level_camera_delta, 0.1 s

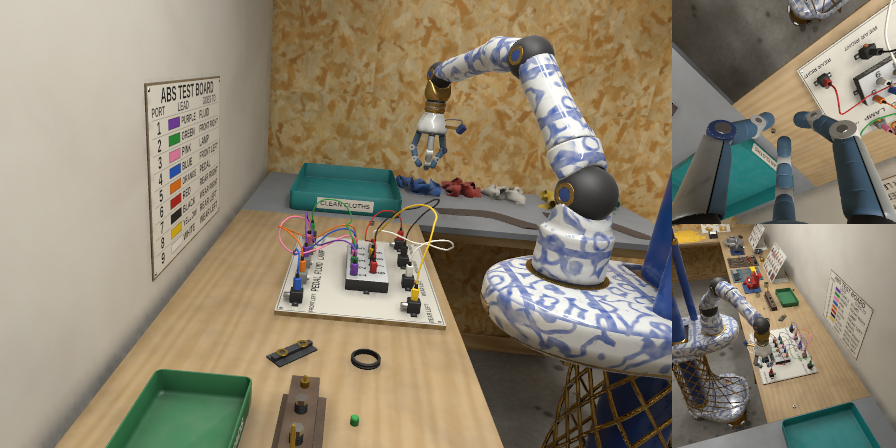R 289 267 1442, -2 100 -1, -92 -3 -39, 27, tips 0 -21 147, 19 10 147, -19 11 147. Base. Camera 516, 2 31 95, 100 -8 0

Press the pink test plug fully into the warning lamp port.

R510498506500502500500t500500500i499500499m500500500 B500500500
